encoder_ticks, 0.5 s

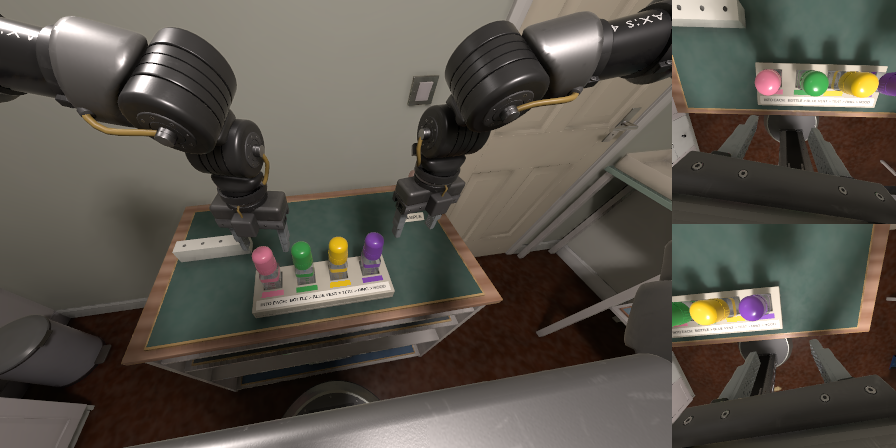R joints 127 33 -112 129 -70 23 -5, 416 -220 282, 0 0 -100, 16 -99 0, 70. L joints 122 14 -103 122 -69 24 7, 412 91 283, 0 0 -100, -19 -98 0, 70. Torso joints 757. Base. Camera 128 -11 641, 66 -9 -75, -14 -99 0
3487,2428,779,3519,1247,2312,1991,70,3436,2212,876,3434,1257,2316,2132,70,757,0,0,2048

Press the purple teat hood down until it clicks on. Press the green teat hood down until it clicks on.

done
